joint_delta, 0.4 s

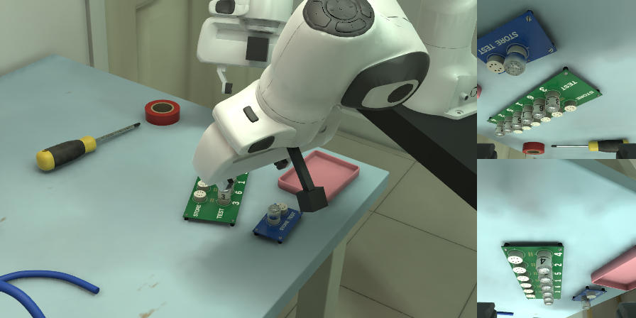R joints -78 45 77 145 -64 23 -8, 531 -242 96, 23 35 -91, -84 54 0, 80. L joints 35 30 -4 106 39 32 -78, 640 -13 105, 9 -41 -91, 98 21 0, 80. Camera 980 660 595, -36 -77 -53, -92 40 4

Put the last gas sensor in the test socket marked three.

done
